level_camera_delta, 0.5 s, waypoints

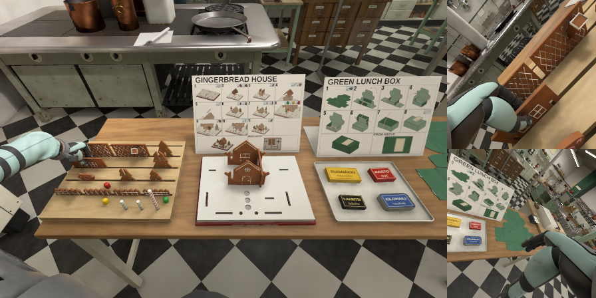R 501 208 134, 0 100 -1, 73 1 68, 81, tips 13 -10 103, 18 89 104, 3 90 105. L -500 579 511, 0 100 0, -2 0 -100, 2, tips 12 -32 104, 17 -46 105, 4 -47 105. Base. Camera 1485, -1 71 70, 100 1 0

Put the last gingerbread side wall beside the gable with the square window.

Rt500500500 L514433499500504500498t501489496i499508497m500502499 B500500500
